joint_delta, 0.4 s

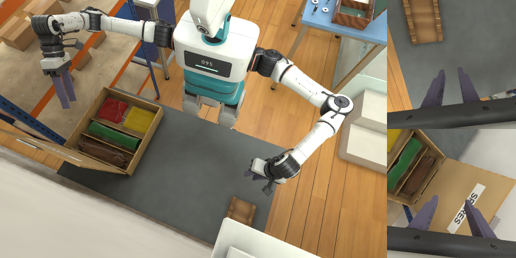R joints 126 74 -87 89 -78 91 -99, 509 -418 1257, 55 21 -81, 70 41 59, 62. L joints 105 63 -102 92 -70 85 27, 474 318 1012, -1 -26 -97, 0 -97 26, 30. Torso joints 395. Base. Camera 752 183 1983, -37 -16 -91, -35 94 -2

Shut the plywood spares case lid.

R503404506403433474601500 L500500500500500500500500 B500500500
